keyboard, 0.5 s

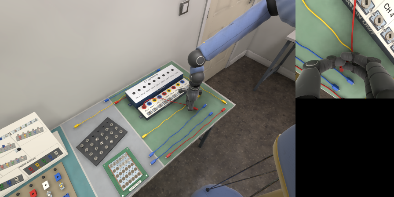R 238 892 629, 1 100 0, 17 0 99, 0, tips 0 -9 158, 15 -2 158, -15 3 160. Base. Camera 921, -3 79 62, 100 4 0

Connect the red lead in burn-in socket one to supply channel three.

> a6 f10 w4
